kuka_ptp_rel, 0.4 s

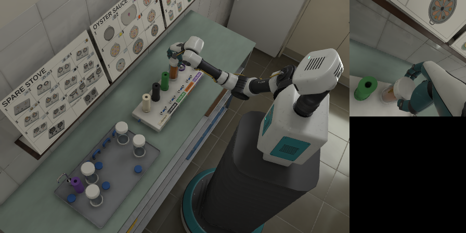R joints 23 21 94 1 -86 34, 527 -411 186, 0 1 -100, 81 -59 0, 51, tips 15 13 124, 24 80 125, 6 80 125, -10 42 57, -22 41 51. Torso joints 452. Base. Camera 316 686 1485, 8 -51 -86, -96 -27 8

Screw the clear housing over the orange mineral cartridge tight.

PTP_REL {A1 11.14, A2 -8.78, A3 -18.60, A4 -23.30, A5 -12.91, A6 33.89}
GRIP(36.4)
SET_ring({ring_x -0.9, ring_y 1.4, ring_z -1.1})
